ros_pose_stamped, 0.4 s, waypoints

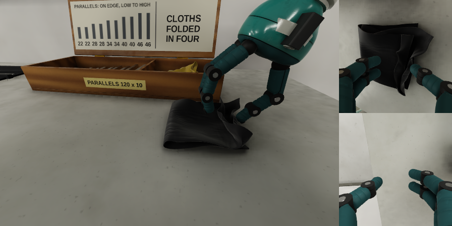R 414 -287 154, 0 1 -100, 0 100 1, 42, tips 0 -30 146, 12 29 147, -12 29 146. L 410 -53 44, -3 36 -93, 11 -92 -37, 48, tips 0 33 145, 12 -32 147, -12 -32 146. Base. Head 8 30. Camera 194 13 152, 86 12 -50, 14 -99 0
right_pose: {position: {x: 0.4136, y: -0.2868, z: 0.1540}, orientation: {x: 0.002, y: 1.000, z: 0.006, w: 0.000}}
right_gripper: {position: 0.0422}
right_thumb: {thumb_x: 0.0000, thumb_y: -0.0301, thumb_z: 0.1457}
right_index: {index_x: 0.0115, index_y: 0.0293, index_z: 0.1469}
right_middle: {middle_x: -0.0115, middle_y: 0.0292, middle_z: 0.1465}
left_pose: {position: {x: 0.4103, y: -0.0528, z: 0.0436}, orientation: {x: -0.981, y: -0.055, z: 0.006, w: 0.186}}
left_gripper: {position: 0.0476}
left_thumb: {thumb_x: 0.0000, thumb_y: 0.0328, thumb_z: 0.1453}
left_index: {index_x: 0.0115, index_y: -0.0316, index_z: 0.1466}
left_middle: {middle_x: -0.0115, middle_y: -0.0322, middle_z: 0.1464}
base: {forward: 0.0000, left: 0.0000, turn_left: 0.000}
head: {pan: 0.141, tilt: 0.524}

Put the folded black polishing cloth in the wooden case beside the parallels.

right_pose: {position: {x: 0.4134, y: -0.2878, z: 0.1532}, orientation: {x: 0.002, y: 1.000, z: 0.006, w: 0.000}}
right_gripper: {position: 0.0425}
right_thumb: {thumb_x: 0.0000, thumb_y: -0.0304, thumb_z: 0.1461}
right_index: {index_x: 0.0115, index_y: 0.0297, index_z: 0.1470}
right_middle: {middle_x: -0.0115, middle_y: 0.0289, middle_z: 0.1468}
left_pose: {position: {x: 0.4122, y: -0.0667, z: 0.0476}, orientation: {x: -0.981, y: -0.055, z: 0.006, w: 0.186}}
left_gripper: {position: 0.0495}
left_thumb: {thumb_x: 0.0000, thumb_y: 0.0337, thumb_z: 0.1453}
left_index: {index_x: 0.0115, index_y: -0.0328, index_z: 0.1466}
left_middle: {middle_x: -0.0115, middle_y: -0.0334, middle_z: 0.1464}
base: {forward: 0.0000, left: -0.0002, turn_left: 0.000}
head: {pan: 0.126, tilt: 0.521}
